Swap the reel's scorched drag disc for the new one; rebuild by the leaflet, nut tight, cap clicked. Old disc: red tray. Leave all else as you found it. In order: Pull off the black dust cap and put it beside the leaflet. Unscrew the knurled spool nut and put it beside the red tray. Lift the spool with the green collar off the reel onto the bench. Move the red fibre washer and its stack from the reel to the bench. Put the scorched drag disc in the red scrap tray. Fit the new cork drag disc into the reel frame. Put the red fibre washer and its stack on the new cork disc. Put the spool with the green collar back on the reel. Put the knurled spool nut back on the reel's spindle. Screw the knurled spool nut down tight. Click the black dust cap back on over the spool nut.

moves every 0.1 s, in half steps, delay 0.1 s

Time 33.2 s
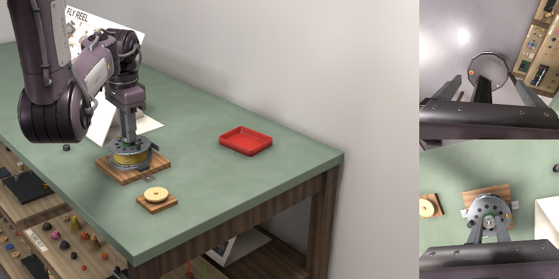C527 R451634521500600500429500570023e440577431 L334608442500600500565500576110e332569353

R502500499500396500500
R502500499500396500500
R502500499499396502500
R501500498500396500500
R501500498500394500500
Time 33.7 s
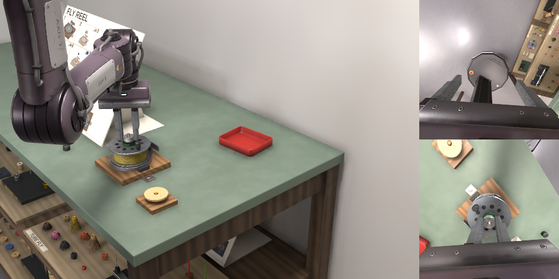C527 R451634521500600500401500487023e438577432 L334608442500600500565500576110e332569353

R501500498499394502500
R501500498500396500500
R501500498500396500500
R501500498500396500500
R501500498500396500500
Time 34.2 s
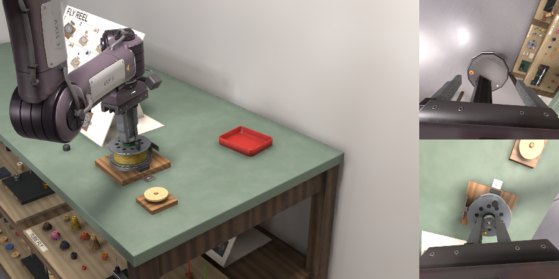C527 R451634521500600500460500408023e437577435 L335608442500600500565500576110e332569353

R501500498500396500500
R501500498500394500500
R501500498500396500500
R501500498500396500500
R501500498498396499500e502498513
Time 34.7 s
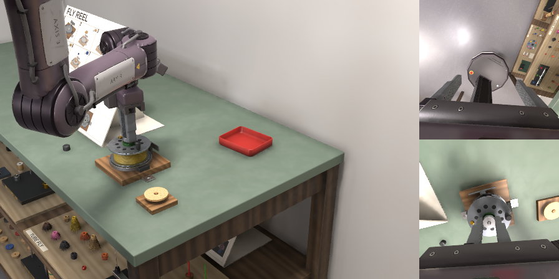C527 R451633521500600500557500418023e436577440 L335608442500600500565500576110e332569353

R501500496498396499500e504500501
R501500496500398500500e504500501
R501500496500416500500e502500501
R503500497498442499511
R503500497500470500500
